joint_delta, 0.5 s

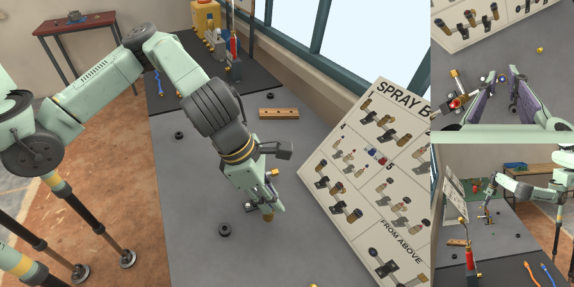R joints -35 108 82 114 92 76 -58, 719 -227 902, 40 -18 -90, -42 -91 0, 22. Torso joints 576. Base. Camera 575 -465 1313, 12 73 -68, 97 -23 -8

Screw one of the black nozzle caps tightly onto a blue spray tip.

R521502449495390610314520 B500500500
